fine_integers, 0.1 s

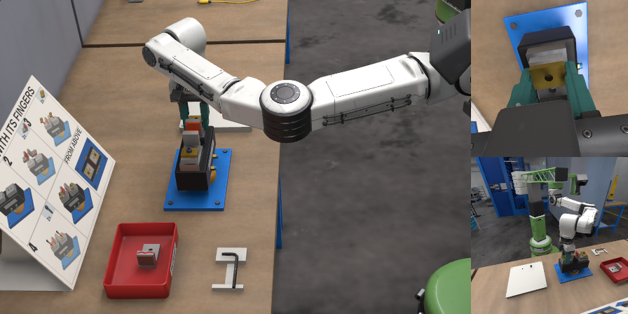R 798 -353 133, 0 0 -100, -90 43 0, 36. Base. Camera 1137 988 1117, -24 -75 -62, -93 36 -8
79785,-35312,13328,-16759,26562,-47,3567,0,0,0

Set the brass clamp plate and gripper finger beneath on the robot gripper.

79805,-35317,13193,-16751,26538,13,5067,2,18,1
